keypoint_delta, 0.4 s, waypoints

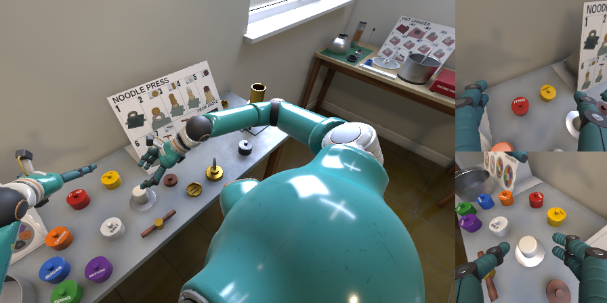R -229 567 424, -72 66 -19, -23 3 97, 64, tips 0 -41 145, 12 40 147, -12 40 147. L -419 493 365, -23 60 77, 96 0 29, 126, tips 0 75 145, 12 -74 147, -12 -74 147. Base. Camera 691, 3 73 68, 100 -5 0

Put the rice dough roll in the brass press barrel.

R492530489499498496491491504i500501500m500500500 L500500500
